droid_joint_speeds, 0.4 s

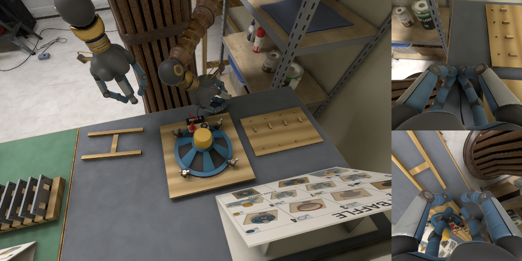R joints -16 -32 11 134 13 -95 -85, 329 -215 147, 11 13 -98, -7 99 13, 36, tips 0 -28 179, 28 0 179, 0 28 179, -27 0 179. L joints -22 -3 -24 83 -36 -109 -99, 391 126 22, 8 70 -71, 76 42 50, 9, tips 0 14 177, 11 0 175, 2 -15 176, -13 3 175. Torso joints 622. Base. Camera 860 -173 621, -53 18 -83, 39 92 -4

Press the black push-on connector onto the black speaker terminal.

[0.00, 0.00, 0.00, 0.00, 0.00, 0.00, 0.00, 0.82, 0.000, 0.000, 0.000, 0.000, 0.000, 0.000, 0.000, 0.000, 0.000, 0.000, 0.000, 0.000, 0.02, 0.04, 0.02, -0.02, 0.06, -0.08, 0.08, 0.88, 0.000, 0.015, 0.002, 0.022, 0.000, 0.004, 0.001, -0.018, 0.005, -0.017, -0.001, 0.005, 0.000, 0.000, 0.000, 0.000]
